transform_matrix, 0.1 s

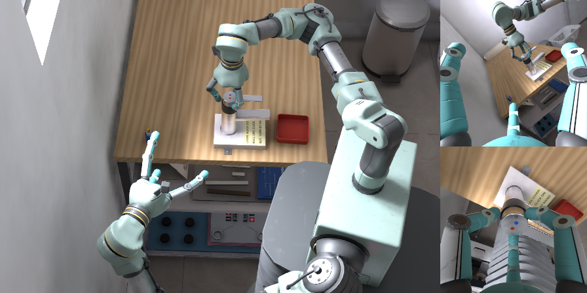R 427 -316 173, 1 -1 -100, -96 -28 -1, 43, tips 0 -31 147, 25 14 147, -25 14 147. L 461 41 335, -11 -99 -7, -99 11 -2, 142, tips 0 82 147, 71 -41 147, -71 -41 147. Base. Camera 126 766 1535, 17 -55 -82, -95 -31 1
right matrix: 0.275 -0.961 0.009 0.427 -0.961 -0.275 -0.006 -0.316 0.009 -0.007 -1.000 0.173; gripper: 0.043; thumb: 0.000 -0.031 0.147; index: 0.025 0.014 0.147; middle: -0.025 0.014 0.147
left matrix: -0.023 -0.993 -0.114 0.461 -0.068 0.115 -0.991 0.041 0.997 -0.015 -0.071 0.335; gripper: 0.142; thumb: 0.000 0.082 0.147; index: 0.071 -0.041 0.147; middle: -0.071 -0.041 0.147
base: 0.000 0.000 0.000

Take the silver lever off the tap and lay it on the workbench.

right matrix: 0.275 -0.961 0.010 0.427 -0.961 -0.275 -0.006 -0.317 0.009 -0.008 -1.000 0.171; gripper: 0.035; thumb: 0.000 -0.025 0.147; index: 0.022 0.013 0.147; middle: -0.020 0.012 0.147
left matrix: -0.024 -0.993 -0.113 0.461 -0.068 0.115 -0.991 0.041 0.997 -0.016 -0.070 0.335
